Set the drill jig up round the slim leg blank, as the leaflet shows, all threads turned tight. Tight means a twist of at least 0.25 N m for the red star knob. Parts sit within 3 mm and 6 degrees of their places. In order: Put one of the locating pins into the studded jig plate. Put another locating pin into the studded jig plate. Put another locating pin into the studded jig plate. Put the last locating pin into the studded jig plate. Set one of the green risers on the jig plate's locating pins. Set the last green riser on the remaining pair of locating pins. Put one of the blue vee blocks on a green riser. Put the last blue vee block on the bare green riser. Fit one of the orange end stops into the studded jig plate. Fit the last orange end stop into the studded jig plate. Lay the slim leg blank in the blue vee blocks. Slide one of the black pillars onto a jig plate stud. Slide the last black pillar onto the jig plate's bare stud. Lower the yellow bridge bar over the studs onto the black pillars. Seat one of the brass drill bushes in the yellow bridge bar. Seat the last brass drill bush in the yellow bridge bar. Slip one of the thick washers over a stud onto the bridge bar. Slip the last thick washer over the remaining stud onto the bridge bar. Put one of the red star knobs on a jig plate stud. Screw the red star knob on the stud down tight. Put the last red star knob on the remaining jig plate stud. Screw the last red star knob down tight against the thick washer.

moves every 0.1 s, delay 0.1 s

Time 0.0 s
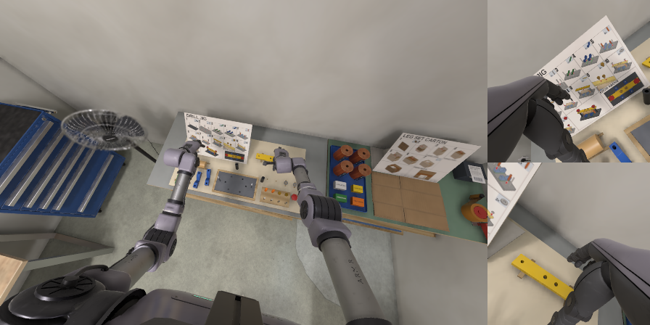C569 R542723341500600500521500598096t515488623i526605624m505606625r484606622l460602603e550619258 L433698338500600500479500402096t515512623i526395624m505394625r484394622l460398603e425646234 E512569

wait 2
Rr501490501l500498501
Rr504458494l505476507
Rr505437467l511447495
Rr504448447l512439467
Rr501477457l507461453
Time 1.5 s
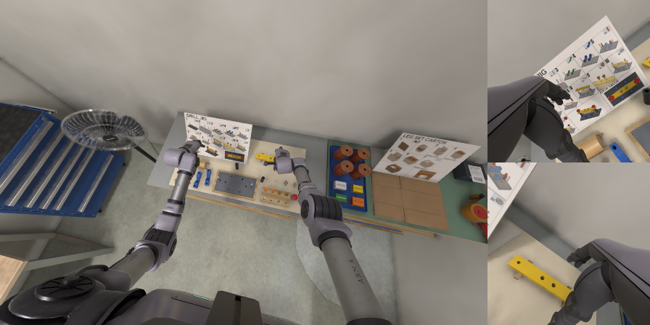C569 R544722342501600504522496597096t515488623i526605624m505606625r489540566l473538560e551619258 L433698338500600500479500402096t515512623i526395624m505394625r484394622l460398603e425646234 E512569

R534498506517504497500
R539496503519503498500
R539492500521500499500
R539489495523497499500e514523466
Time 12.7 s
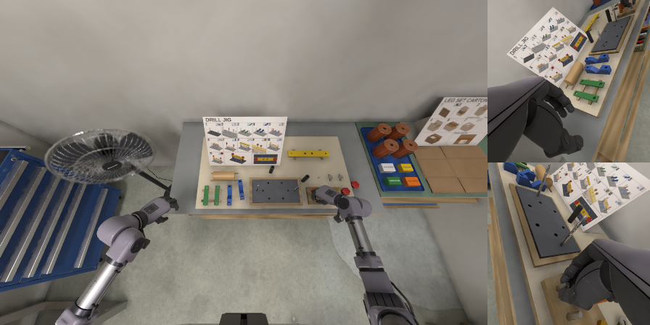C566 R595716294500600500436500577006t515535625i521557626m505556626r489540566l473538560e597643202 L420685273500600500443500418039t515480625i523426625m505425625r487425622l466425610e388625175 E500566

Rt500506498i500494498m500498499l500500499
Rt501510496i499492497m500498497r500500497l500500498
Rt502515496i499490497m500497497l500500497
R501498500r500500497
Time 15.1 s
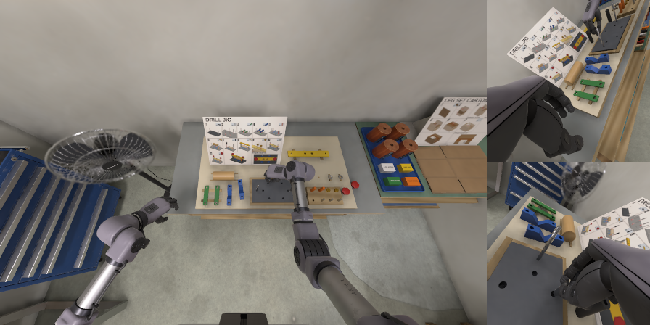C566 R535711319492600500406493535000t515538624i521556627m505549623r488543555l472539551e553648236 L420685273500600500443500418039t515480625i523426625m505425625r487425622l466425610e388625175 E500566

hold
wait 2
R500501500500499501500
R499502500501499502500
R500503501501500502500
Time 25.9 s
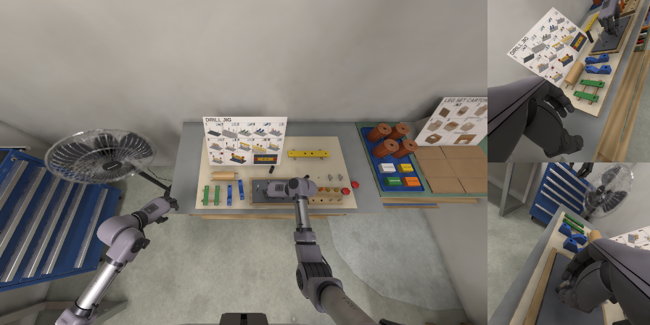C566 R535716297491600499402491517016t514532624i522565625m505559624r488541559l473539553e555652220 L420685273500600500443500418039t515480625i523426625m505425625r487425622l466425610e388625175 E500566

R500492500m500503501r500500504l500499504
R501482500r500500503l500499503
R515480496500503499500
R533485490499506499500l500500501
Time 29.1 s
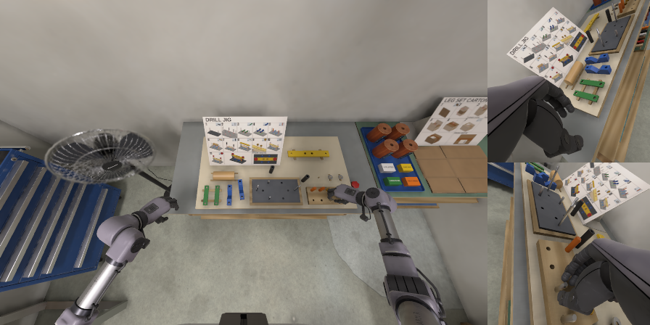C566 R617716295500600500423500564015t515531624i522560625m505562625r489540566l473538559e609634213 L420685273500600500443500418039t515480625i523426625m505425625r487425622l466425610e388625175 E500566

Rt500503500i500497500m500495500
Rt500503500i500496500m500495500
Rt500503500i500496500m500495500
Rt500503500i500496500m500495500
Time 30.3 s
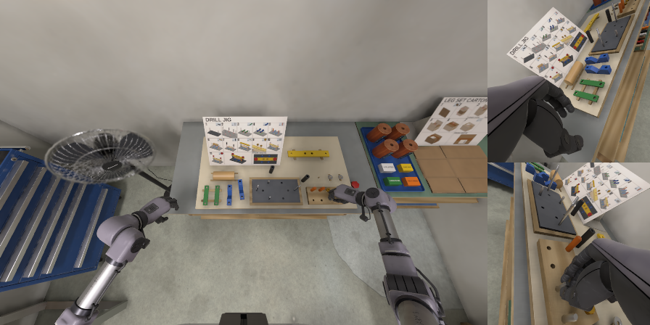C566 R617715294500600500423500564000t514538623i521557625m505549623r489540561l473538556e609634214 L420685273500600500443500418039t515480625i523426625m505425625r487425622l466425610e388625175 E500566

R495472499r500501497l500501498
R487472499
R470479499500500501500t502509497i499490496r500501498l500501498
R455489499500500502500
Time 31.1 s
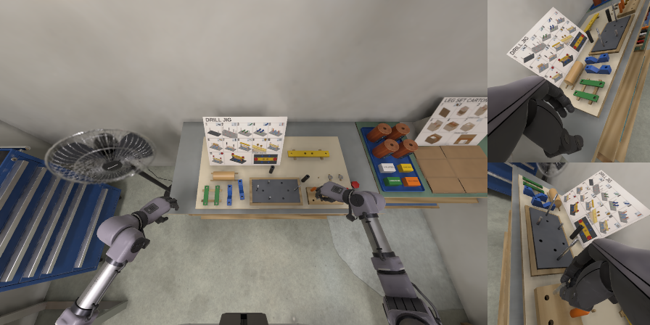C566 R592702294498600501423498564000t514538623i521556626m505548623r488542557l472540551e607637202 L420685273500600500443500418039t515480625i523426625m505425625r487425622l466425610e388625175 E500566

R447496504
R448496510500500502500
R454495522500500502500
R460496534
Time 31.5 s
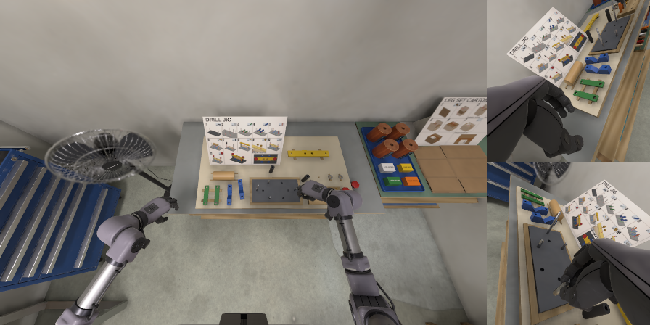C566 R567700298494600501424495564000t514538623i521556626m505548623r488542556l472540551e583649204 L420685272500600500443500418039t515480625i523426625m505425625r487425622l466425610e388625175 E500566

R469497542501500501500
R476501545501500501500
R483513538500500501500
R488524527500500501500
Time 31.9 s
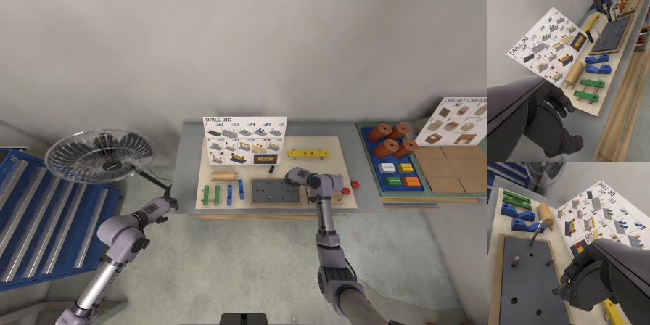C566 R557700313493600502424493564000t514538623i521556626m505548623r488542556l472540551e571651217 L420685273500600500443500418039t515480625i523426625m505425625r487425622l466425610e388625175 E500566

R494528513
R499524504
R501514500
R500507500t503509498r500501499
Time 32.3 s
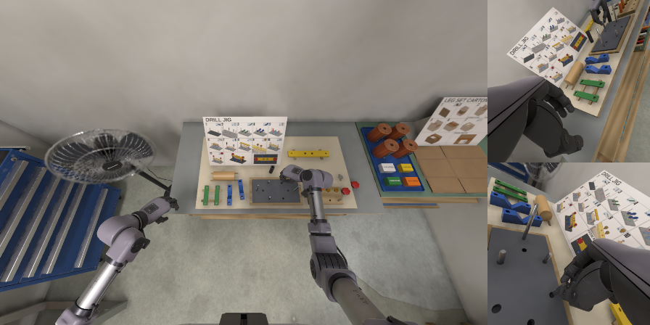C566 R555710319492600502424493564000t514538623i521556626m505548623r488542556l472540551e566650226 L420685273500600500443500418039t515480625i523426625m505425625r487425622l466425610e388625175 E500566

R500503500
hold
hold
hold
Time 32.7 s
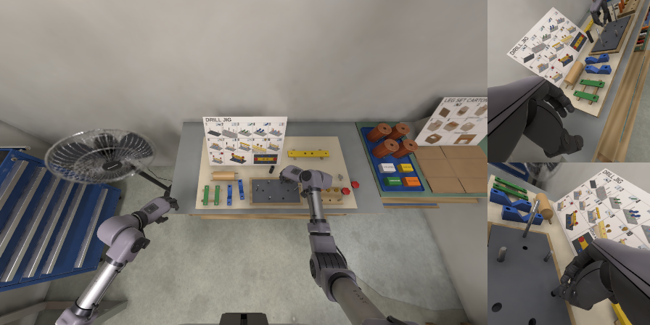C566 R554711319492600502424493564000t515537624i521556626m505548623r488543556l472540551e566650227 L420685273500600500443500418039t515480625i523426625m505425625r487425622l466425610e388625175 E500566

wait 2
R500500500500500499500
R499501501500500498500
R499503501500500498500
R499504501500500498500
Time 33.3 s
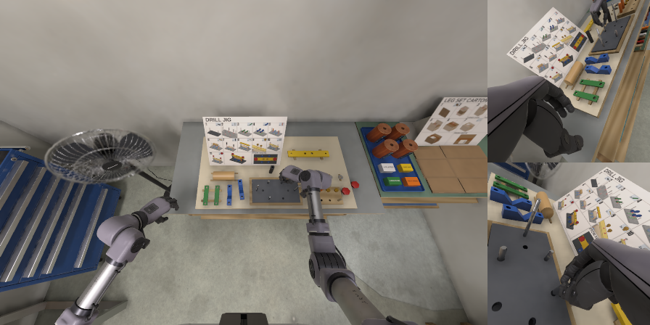C566 R554712319494600502424494564000t515537624i521556626m505548623r488543555l472540551e565650227 L420685273500600500443500418039t515480625i523426625m505425625r487425622l466425610e388625175 E500566

R500505501
R500505501
R500504500
hold
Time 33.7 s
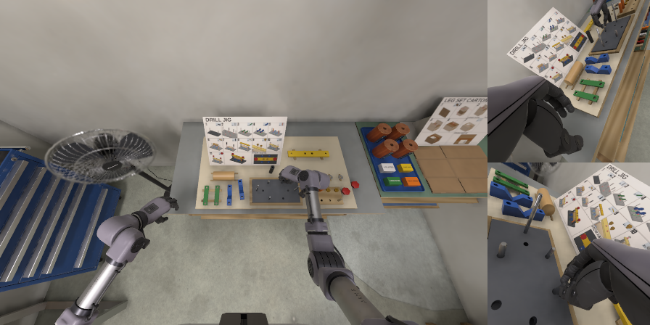C566 R554714319495600502423495564000t515537624i521556626m505548623r488543555l472540551e564650227 L420685273500600500443500418039t515480625i523426625m505425625r487425622l466425610e388625175 E500566

hold
hold
R500503500
R500506500t502507498i499492497m500499500
R500505500t501503499i500497499
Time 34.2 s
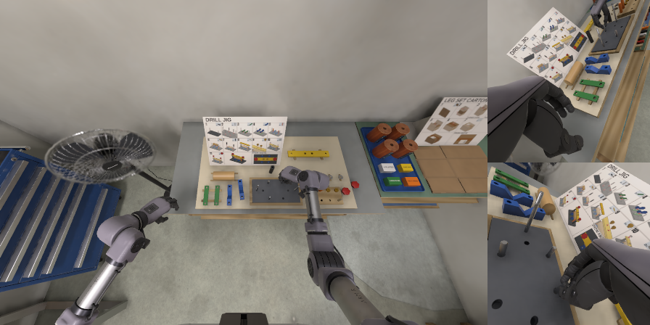C566 R554715319495600502424495564000t515537624i521556626m505548623r488543555l472540551e564650227 L420685273500600500443500418039t515480625i523426625m505425625r487425622l466425610e388625175 E500566

Rt500499500i500501500m500501500
hold
R500500500t500499500i500501500m500502500
Rt500499500m500502500
Rt500497500i500503500m500504500
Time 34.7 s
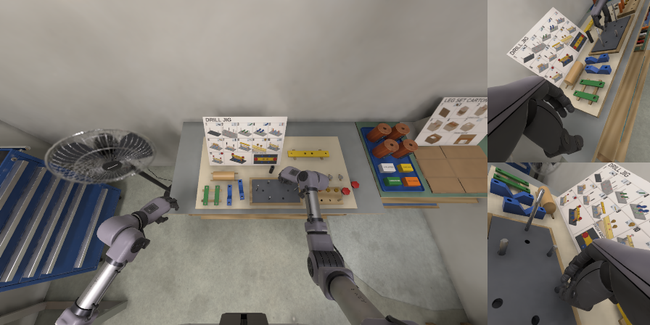C566 R554716319495600502424495564003t514536624i521558626m505549623r488543555l472540551e564650228 L420685273500600500443500418039t515480625i523426625m505425625r487425622l466425610e388625175 E500566

Rt500494500i501506500m500510501r500499503l500499502
Rt501493500i501507500m500513502r500498506l501498505
Rm500511502r500498507l501497506
Rt500498500r500498506l500499505
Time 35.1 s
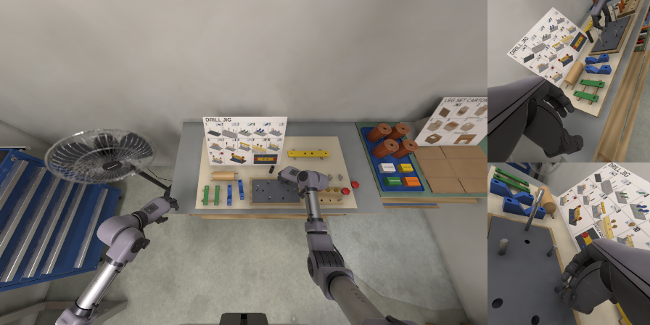C566 R554716319495600502424495564015t515531624i522563626m505558624r488542558l473539553e564650228 L420685273500600500443500418039t515480625i523426625m505425625r487425622l466425610e388625175 E500566

Rm500503500r500499505l500500504
R500494500m500502500
R500484500l500500502
R506473500
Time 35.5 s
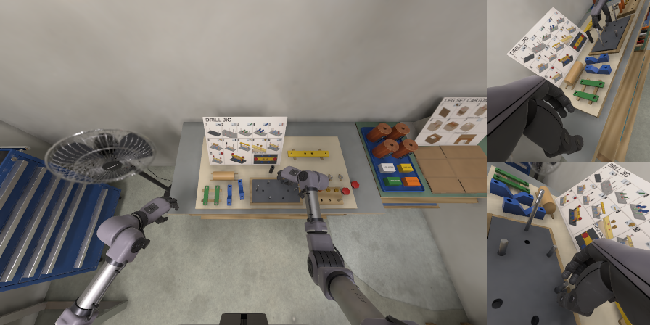C566 R554715319495600502424495564022t515528624i522566626m505565625r489540565l473538559e564650228 L420685273500600500443500418039t515480625i523426625m505425625r487425622l466425610e388625175 E500566

R516465501500502500500
R531469502500504499500
R546482503499505499500
R555494500499506500500
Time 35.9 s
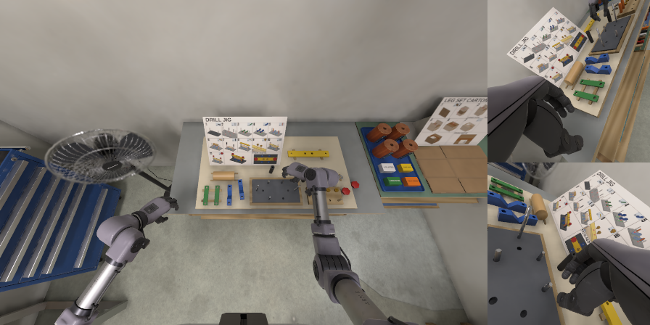C566 R561702320496600503425495566022t515528624i522566626m505566625r489540566l473538559e570650225 L420685273500600500443500418039t515480625i523426625m505425625r487425622l466425610e388625175 E500566

R558499495499507500500
R555500487500508499500
R553500481500508499500
R552501475499507499500
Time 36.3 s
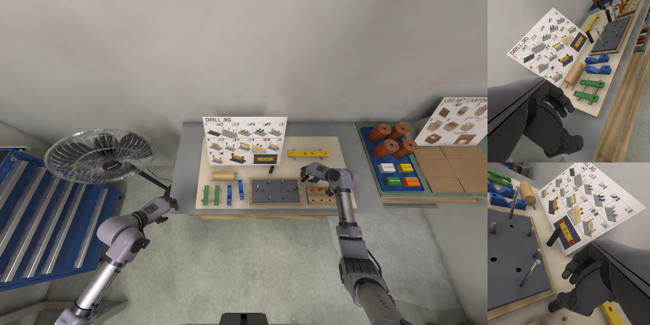C566 R584701318497600502432497573022t515528624i522566626m505566625r489540566l473538559e588645222 L420685273500600500443500418039t515480625i523426625m505425625r487425622l466425610e388625175 E500566

R551501473499507499500
R550500472499507499500
R550500472499507499500
R550500472500507499500
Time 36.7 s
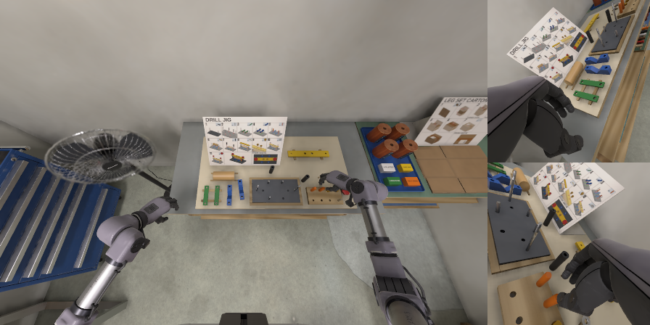C566 R606701307498600501440499580022t515528624i522566626m505566625r489540566l473538559e606637211 L420685273500600500443500418039t515480625i523426625m505425625r487425622l466425610e388625175 E500566

R549501473500507499500
R541505477499506499500
R526512486499504499500
R510514494500502500500
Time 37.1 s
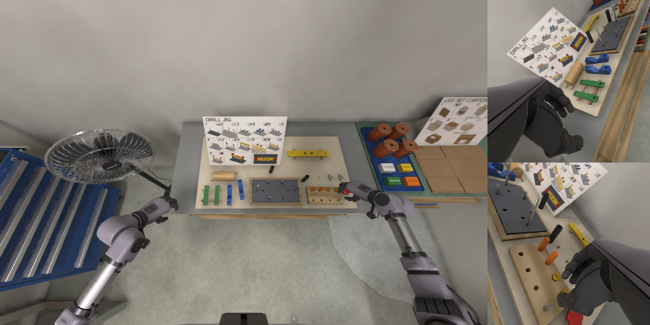C566 R626701296500600500448500586022t515528624i522566626m505566625r489540566l473538559e619625203 L420685272500600500443500418039t515480625i523426625m505425625r487425622l466425610e388625175 E500566

R502510498
R501504500
hold
hold
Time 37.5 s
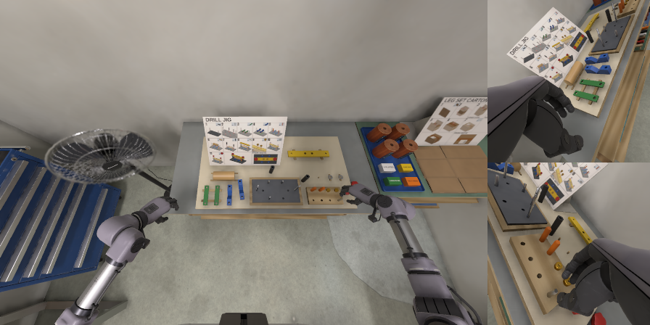C566 R629706294500600500450500587022t515528624i522566626m505566625r489540566l473538559e619626204 L420685273500600500443500418039t515480625i523426625m505425625r487425622l466425610e388625175 E500566

hold
R501506499
R501513499
R500517500
